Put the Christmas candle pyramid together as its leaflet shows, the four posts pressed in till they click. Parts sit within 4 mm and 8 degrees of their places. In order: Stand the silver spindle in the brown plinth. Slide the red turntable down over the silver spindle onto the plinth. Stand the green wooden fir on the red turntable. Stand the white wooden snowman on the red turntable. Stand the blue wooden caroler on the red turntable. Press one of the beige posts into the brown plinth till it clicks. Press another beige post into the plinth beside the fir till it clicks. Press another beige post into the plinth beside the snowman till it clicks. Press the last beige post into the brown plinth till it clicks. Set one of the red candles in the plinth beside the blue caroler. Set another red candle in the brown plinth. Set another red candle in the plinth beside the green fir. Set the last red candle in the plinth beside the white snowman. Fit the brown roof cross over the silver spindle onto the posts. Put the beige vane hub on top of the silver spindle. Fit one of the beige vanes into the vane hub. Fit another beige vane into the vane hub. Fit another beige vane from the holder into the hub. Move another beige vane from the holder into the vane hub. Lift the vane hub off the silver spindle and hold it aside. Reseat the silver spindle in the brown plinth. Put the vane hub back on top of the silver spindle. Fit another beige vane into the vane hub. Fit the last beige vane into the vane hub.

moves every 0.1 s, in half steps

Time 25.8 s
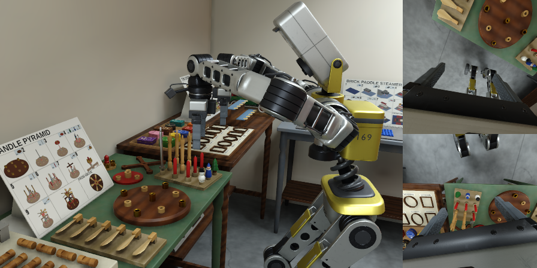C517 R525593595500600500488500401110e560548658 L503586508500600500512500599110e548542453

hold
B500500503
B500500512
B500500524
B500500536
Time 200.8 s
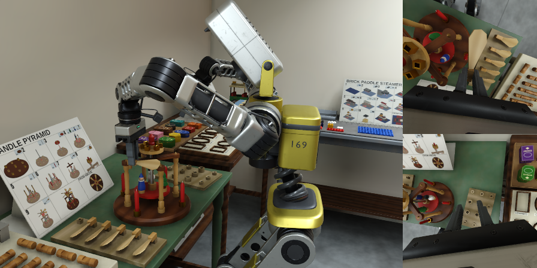C517 R485592611452588503506500600033e557558663 L453607519504600499476500403013e482533457

L518472526500464500500
L515472529500462500500
L513472533500462500500
L510472536500464500500
L509472534500464500500
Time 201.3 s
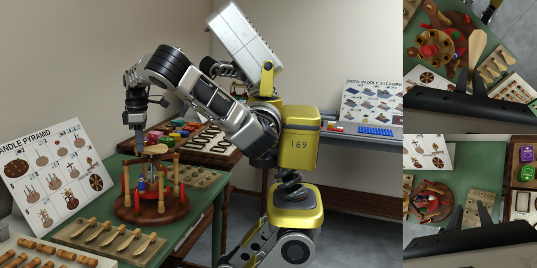C517 R485592611452588503506500600033e557558663 L457600526504600500508500400013e484527463

L509472534500462500500
L510472536500462500500
L510470536500462500500
L509472534500462500500
L509472534500464500500e517476533
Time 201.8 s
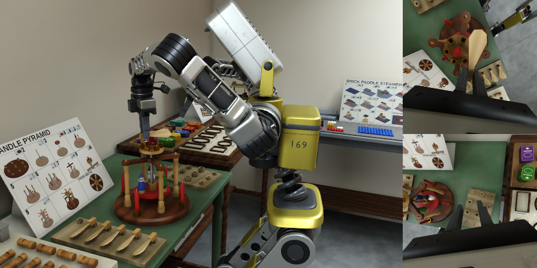C517 R484592611452588503506500600033e557558663 L460591537504600501547499412013e487522471

L510472536500464500500
L510472536502462501500
L509472534502462501500
L509472534500464500500
L510474536501464498500
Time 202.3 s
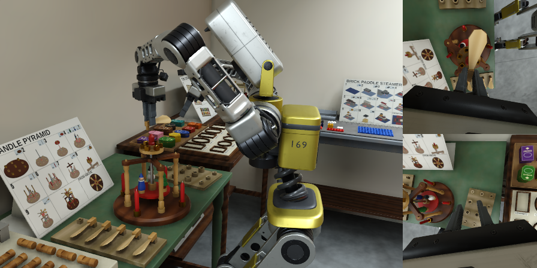C517 R485592611452588503506500600033e557558663 L463583547503600503575500434013e492516481

L510474533501464498500
L508476529500466500500
L507482528500470500500e509494524
L507492523500476500500e498502516
L505504519500480500500e495504514
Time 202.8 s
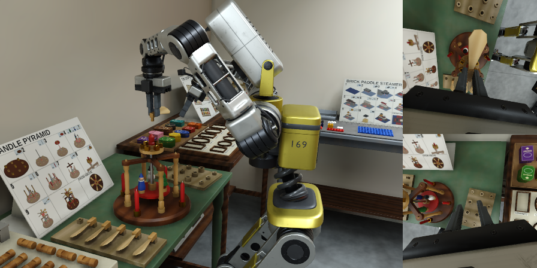C517 R485592611452588503506500600033e557558663 L465579554502600504591500458013e494514487

L505522516500482500500
L505536514500486500500
L503552510500490500500
L501562506500494500500
L500552503500496500500
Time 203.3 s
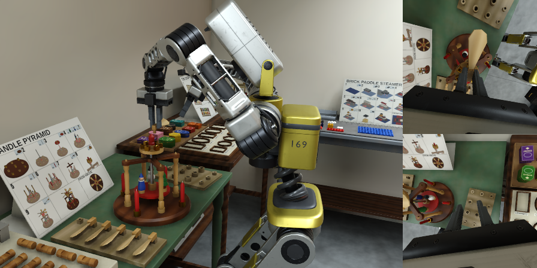C517 R484592611452588503506500600033e557558663 L466592557502600503595499468013e492516492

L502536501
L500518500
hold
hold
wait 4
L502506501
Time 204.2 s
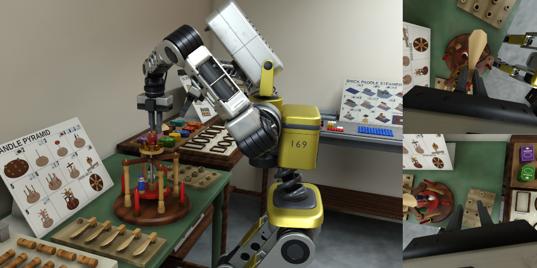C517 R485592611452588503506500600033e557558663 L466595558501600504595500468013e491517492

L502514501
L502518501
L500518500
L501518498
L501516498500502500500
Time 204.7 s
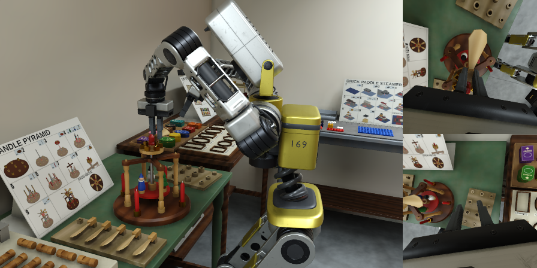C517 R484592611452588503506500600033e557558663 L466600558502600504595500468013e490518493

L500510500
hold
hold
hold
L498500499500500500514
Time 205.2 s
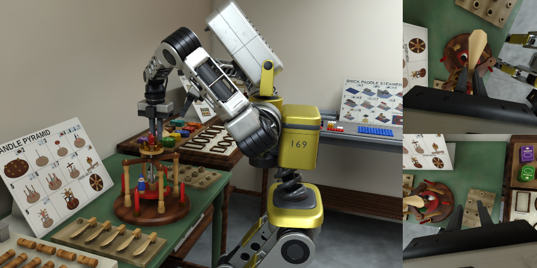C517 R485592611452588503506500600033e557558663 L466601558502600504595500467017e490519493

hold
L500500500
hold
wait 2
L500482500
L498464499
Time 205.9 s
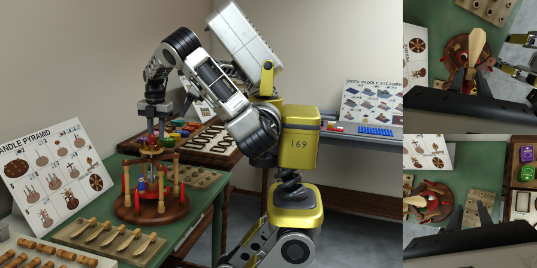C517 R484592611452588503506500600033e557558663 L466599557502600503595500467027e490518493

L497450498
L495444494
L488452486
L481466478
L475486471
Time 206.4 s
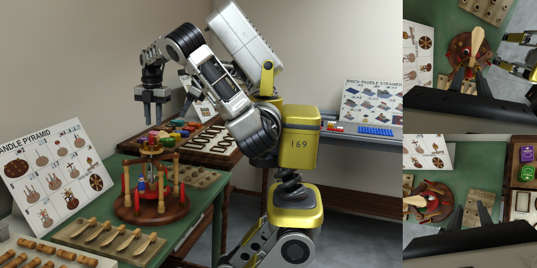C517 R485592611452588503506500600033e557558663 L463587554502600504595500467027e493516489

L468502463499502502503
L461520455
L454534448500502500500e466530456
L448546440498502499500e451548445
L443554433497502500500e454554445
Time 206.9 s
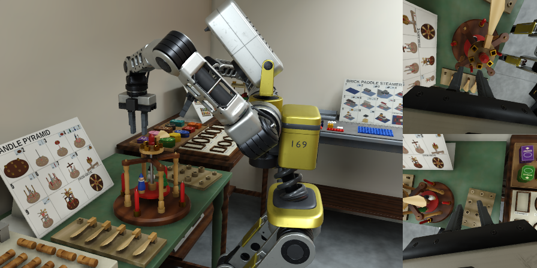C517 R485592611452588503506500600033e557558663 L452593541502600503594500466030e485522478

L443554433e461554445
L443552433499502502503e468554450
L441552432499504502500e472554454
L441554432e476554459
L445552438499502502500e481546468
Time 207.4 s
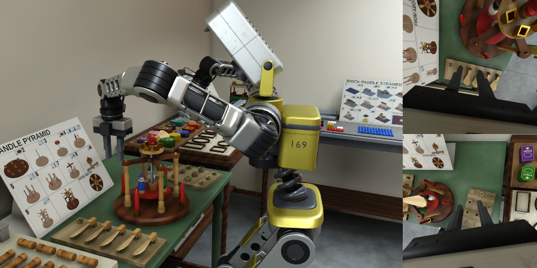C517 R484592611452588503506500600033e557558663 L435608522501600502593500463033e476537464

L449550441497502500500e485544473
L456548449e486542479
L463550456499500502500
L471556465499502502500e488542486
L476560472e489544489
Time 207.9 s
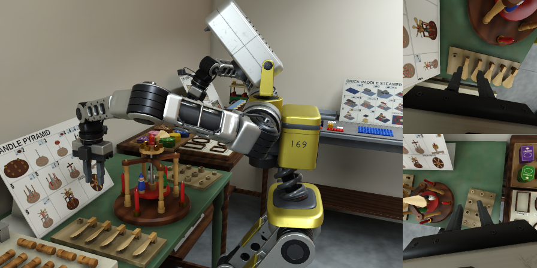C517 R485592611452588503506500600033e557558663 L424622509501600501592500462033e472549459

L482566481e489542494
L487570487
L493572492499500502500
L497568498
L500552500
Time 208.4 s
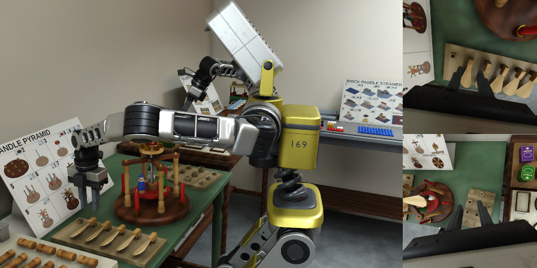C517 R484592611452588503506500600033e557558663 L421642505500600500592500462033e469560459

L500534500
L500516500
hold
hold
hold
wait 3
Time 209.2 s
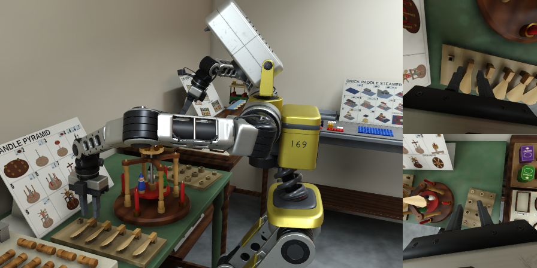C517 R485592611452588503506500600033e557558663 L421646506500600500592500462033e469562460

L500514500
L500526497
L501530498
L500526500
L500514500
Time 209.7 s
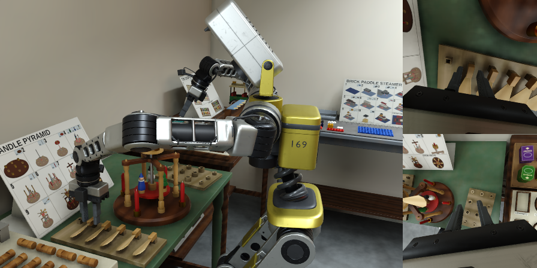C517 R485592611452588503506500600033e557558663 L421652505500600500592500462033e468566461

hold
hold
L500500500500500500467
hold
hold
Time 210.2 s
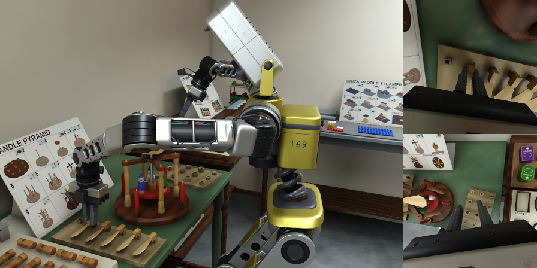C517 R485592611452588503506500600033e557558663 L421652505500600500592500462013e468566461

hold
hold
L502498501496500502500
L502494501492500504500
L500482500
L500470500
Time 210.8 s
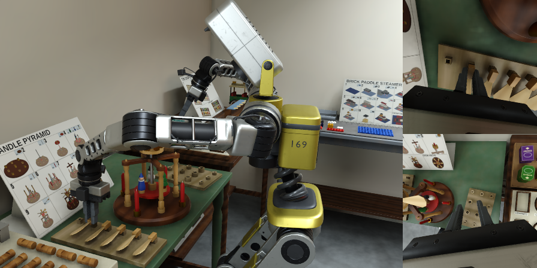C517 R484592611452588503506500600033e557558663 L421652505498600496592500462013e468564462

L500466500
L500470500
L500482500
hold
hold
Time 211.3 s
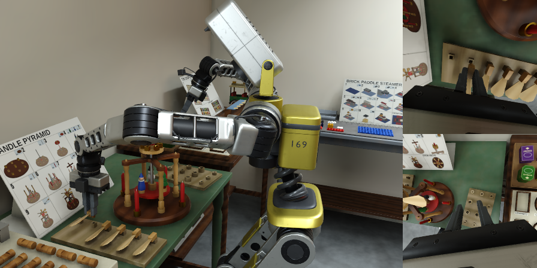C517 R485592611452588503506500600033e557558663 L421645505498600496592500462013e469561460

L502484501
L505466504500504500500
R500500500 L520452510500512500500
L537448518500520500500
L552440524500528500500
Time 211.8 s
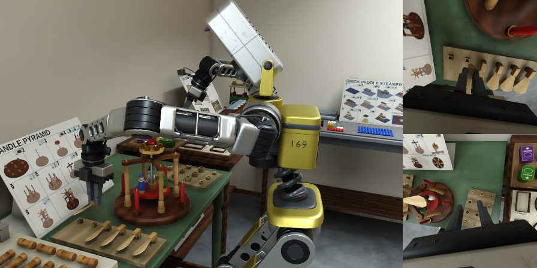C517 R484592611452588503506500600033e557558663 L426635508498600497589501454013e471555458

L561438532498534499500
L561440532498534499500
L556442535501534498500
L549442538501534498500
L544444541498532499500
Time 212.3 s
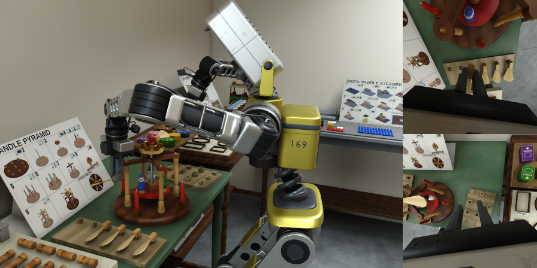C517 R484592611452588503506500600033e557558663 L441618517497600498569501428013e475546456

L538444549498532499500
L533442553500534500500
L525442557500534500500
L520442563501534498500
L517442566501534498500
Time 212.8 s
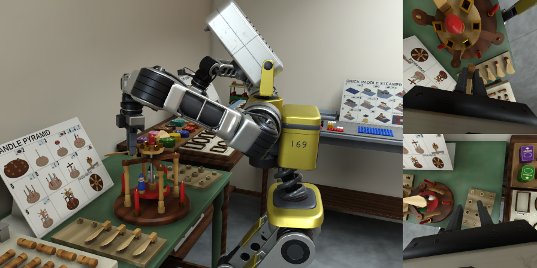C517 R484592611452588503506500600033e557558663 L450602532496600498542500409013e475539465

L514444564500532500500
L510458556500526500500
L507476543500520500500
L506500525502514501500
L503516512
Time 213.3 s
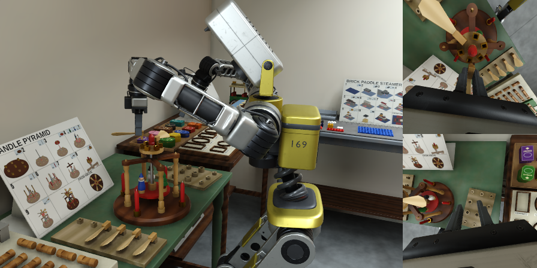C517 R484592611452588503506500600033e557558663 L453593545496600499520500402013e475536476

L500514503500502500500
hold
hold
L500500500
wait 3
L500506503
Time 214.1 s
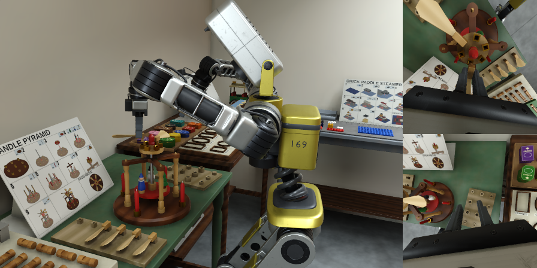C517 R484592611452588503506500600033e557558663 L453595546496600499520500402013e474537477

L500514503
L499518502
L500516500
L500516500
L498518499
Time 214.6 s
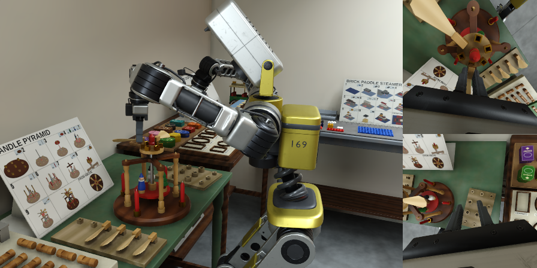C517 R484592611452588503506500600033e557558663 L453599546496600499520500402013e473539477

hold
hold
L500500500
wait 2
L501500498500500500514
hold
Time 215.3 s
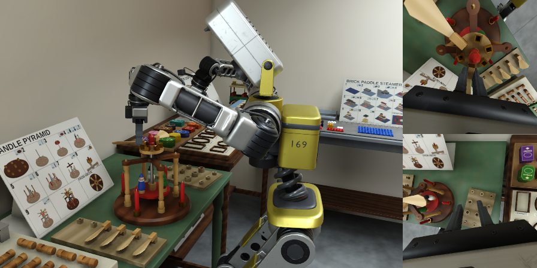C517 R484592611452588503506500600033e557558663 L453601546496600499520500402014e473540477

L500500500
hold
hold
hold
L500482500
L500464500
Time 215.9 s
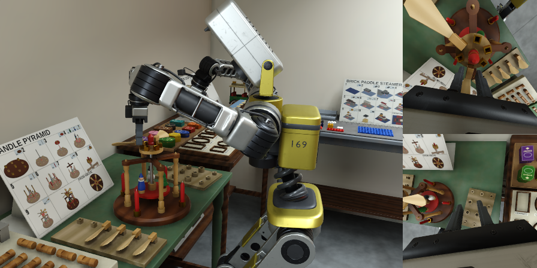C517 R484592611452588503506500600033e557558663 L453600546496600499520500402027e473539477

L501450498500502500500
L499446494500506500500e515476497
L500460490500512500500
L501480486500516500500
L501502478500522500500
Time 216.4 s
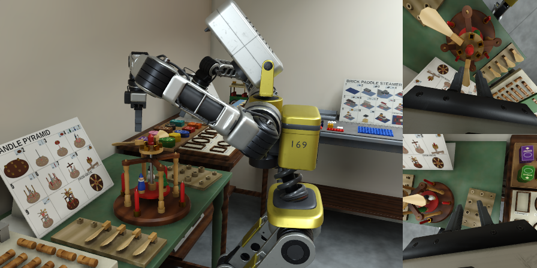C517 R484592611452588503506500600033e557558663 L453588544496600500511500401027e476535475

L501518476500528500500
L502530471501534498500
L501534468501536498500
L503534467498536499500
L503532467498536499500
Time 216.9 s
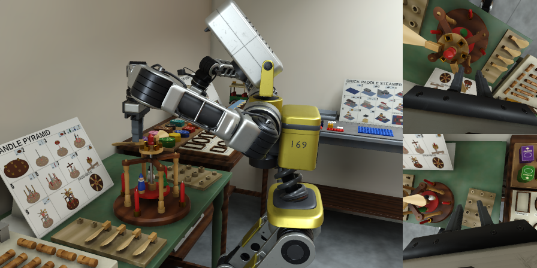C517 R484592611452588503506500600033e557558663 L453596536497600501480500402027e474540466

L503532467500538500500
L503534467500538500503
L501534468500536500500
L501534468498536499500
L500532467498536499500
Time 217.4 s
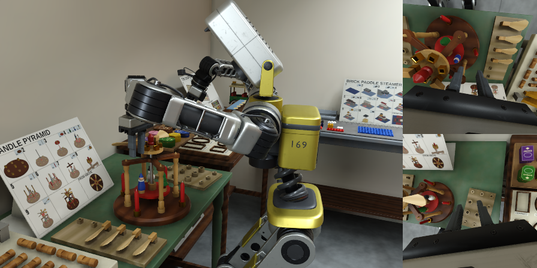C517 R484592611452588503506500600033e557558663 L454605527498600502446500416030e474547456

L497532468500536500500
L495534471500536500500e505516474
L492534471498536499500
L491534473498538499500
L488534473500538500500
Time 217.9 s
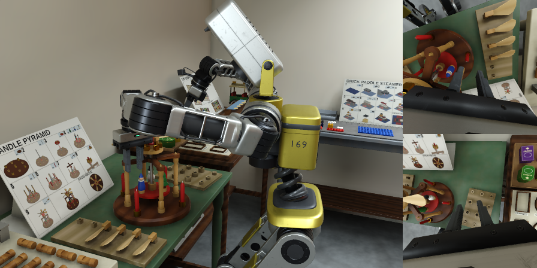C517 R484592611452588503506500600033e557558663 L452614518499600502420500440030e475553449

L484532475500536500500
L480532477500536500500
L477534477498536499500
L477534477497538500503
L476532479499538502500
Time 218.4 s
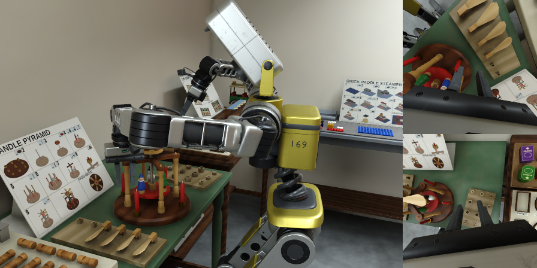C517 R484592611452588503506500600033e557558663 L447624512500600501404500472031e475559446

L474532478500536500500
L474534478500536500500
L476534479500538500500
L476532479500538500500
L474532478499536502500
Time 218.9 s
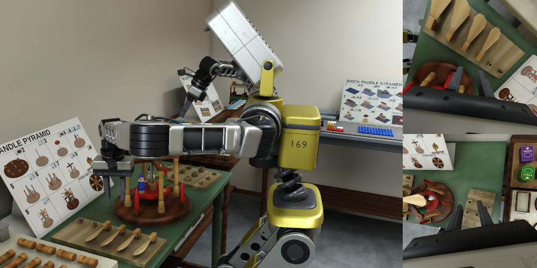C517 R484592611452588503506500600033e557558663 L440633506501600501400500507033e475565444

L476534479499536502500e498508503
L477532480500534500500
L479530484500528500500
L484534488499522502500
L492534494499514502500
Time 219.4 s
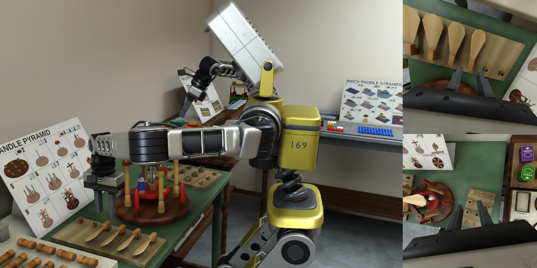C517 R484592611452588503506500600033e557558663 L434642501500600500407500536033e475568445

L497528498
L498516499
hold
hold
hold
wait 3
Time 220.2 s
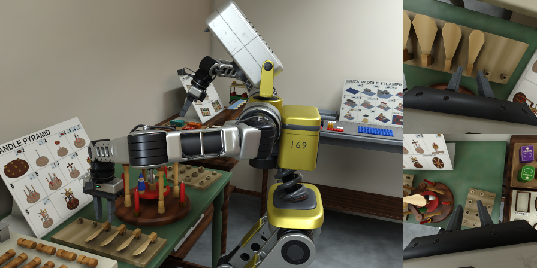C517 R484592611452588503506500600033e557558663 L433646500500600500407500538033e474570445

L501514498500502500500
L501528498
L501530498
L500524500
L502514501
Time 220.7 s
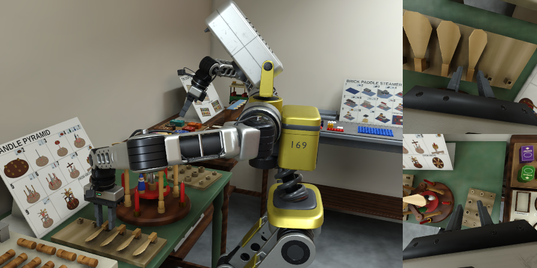C517 R484592611452588503506500600033e557558663 L433652500500600500408500538033e474573446

hold
hold
L500500500501500498467
hold
L498500499500500500500
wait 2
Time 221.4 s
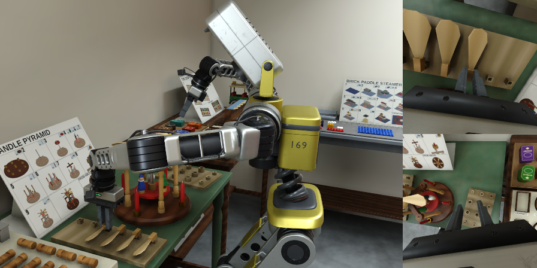C517 R484592611452588503506500600033e557558663 L434653500500600500408500538013e474573446

L500498500496500502500
L500494500492500504500
L500482500
L500470500
L500466500
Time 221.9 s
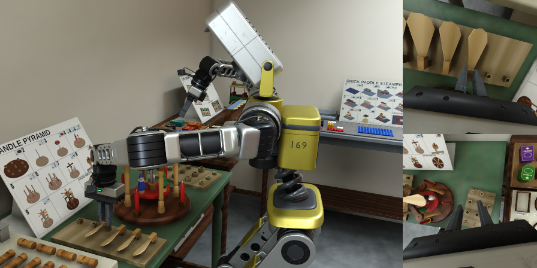C517 R484592611452588503506500600033e557558663 L434649500499600497408500538013e474571446

L500470500
L500482500
hold
hold
hold
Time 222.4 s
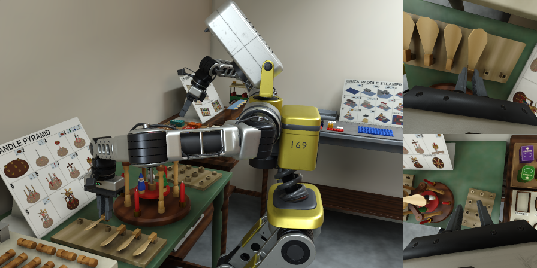C517 R484592611452588503506500600033e557558663 L434645500499600497408500538013e474569445

L500486503
L502466504
L506446509
L514436518
L521434531498498499500e497464513
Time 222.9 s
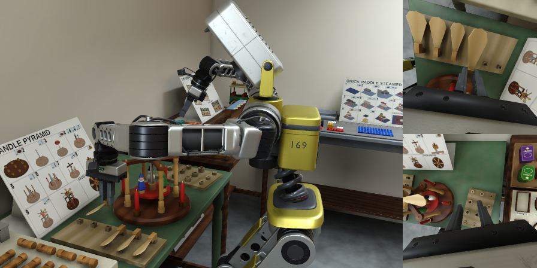C517 R484592611452588503506500600033e557558663 L436632503498600497408500538013e475565445

L528434542
L534434551500498500500
L539432558500496500500
L542430560
L542430560501496498500
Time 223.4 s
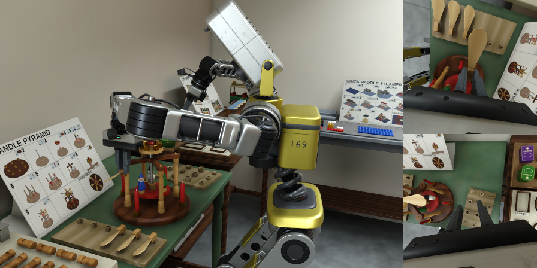C517 R484592611452588503506500600033e557558663 L446613518498600496407500536013e473555452

L539432560
L538432559500498500500e498458546
L539434558500498500500e501456548
L537438554500496500500
L530454546
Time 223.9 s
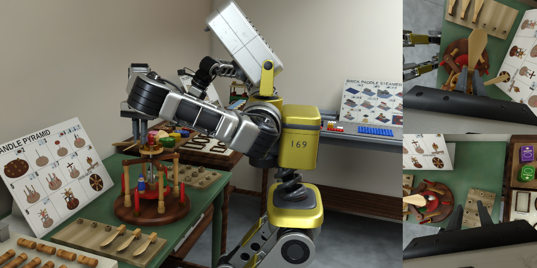C517 R484592611452588503506500600033e557558663 L457595534499600497405500533013e473544465

L523472535
L514496521
L507514508
L502516501
hold
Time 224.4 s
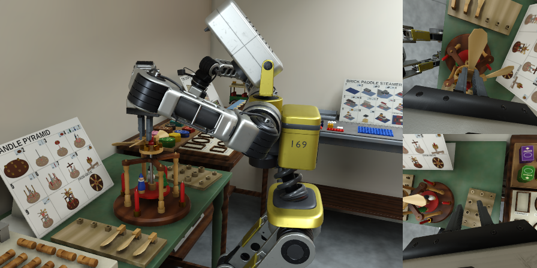C517 R484592611452588503506500600033e557558663 L459595538499600497405500533013e472543469

hold
hold
L500500500
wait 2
L499506502498498499500
L496514505
L498518503500498497500
L499518502
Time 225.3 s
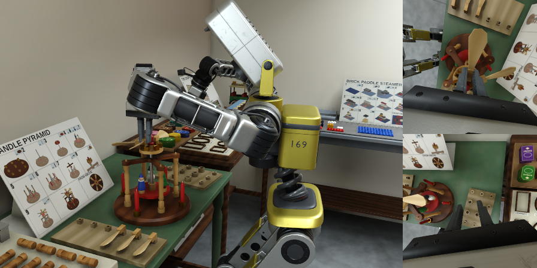C517 R484592611452588503506500600033e557558663 L459598539500600496405501531013e472544470

L500518500502502501500
L501516498
L501510498
hold
hold
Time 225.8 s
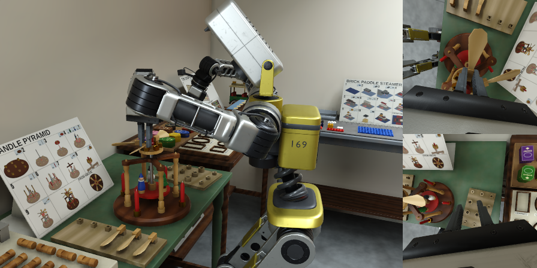C517 R484592611452588503506500600033e557558663 L459601539500600497405501532013e471546469

hold
L500500500500500500514
hold
hold
hold
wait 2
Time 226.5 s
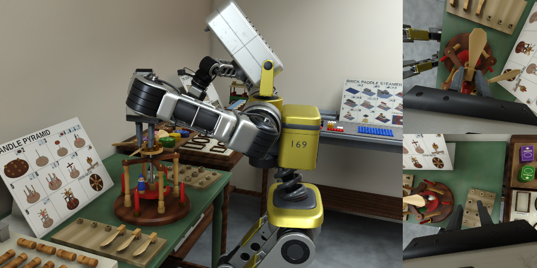C517 R484592611452588503506500600033e557558663 L459601539500600497405501532027e471546469

L500484500
L500466497
L497458490
L493458480500502500500
L486474459
